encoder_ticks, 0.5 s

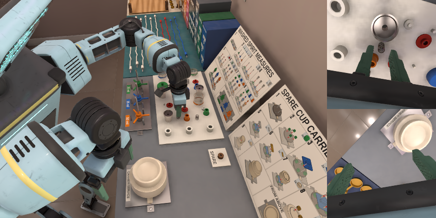R joints 141 14 -91 85 -69 96 -108, 496 -22 237, 0 0 -100, 0 100 0, 110. L joints -48 112 70 101 93 -81 62, 492 415 46, 0 0 -100, -50 87 0, 30. Torso joints 376. Base. Camera 737 -219 755, -31 63 -71, 91 41 -4
3652,2207,1017,3016,1259,3143,821,110,1502,3323,2840,3198,3108,1127,2751,30,376,0,0,2048

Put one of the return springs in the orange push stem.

3652,2206,1017,3015,1259,3143,821,110,1485,3327,2826,3192,3098,1156,2749,30,376,0,0,2048
